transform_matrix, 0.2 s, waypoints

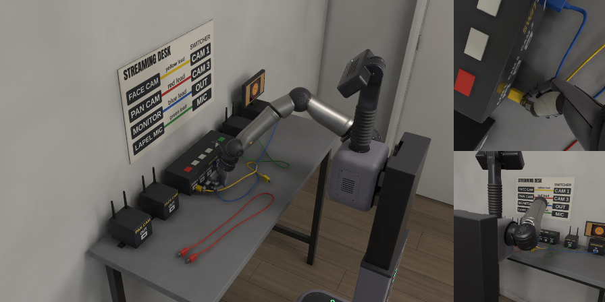R 552 175 38, 44 79 -43, -9 -44 -89, 0, tips 18 43 102, 17 57 106, 4 34 54, -8 32 49. Base. Camera -241 1347 1164, 42 -71 -56, -86 -51 0
matrix: 0.892 -0.086 0.444 0.552 -0.434 -0.439 0.787 0.175 0.127 -0.894 -0.429 0.038; gripper: 0.000; thumb: 0.018 0.043 0.102; index: 0.017 0.057 0.106; middle: 0.004 0.034 0.054; ring: -0.008 0.032 0.049
base: 0.000 0.000 0.000

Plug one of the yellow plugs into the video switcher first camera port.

matrix: 0.891 -0.086 0.447 0.560 -0.436 -0.438 0.786 0.175 0.128 -0.895 -0.427 0.038; thumb: 0.019 0.047 0.100; index: 0.017 0.051 0.105; middle: 0.004 0.033 0.054
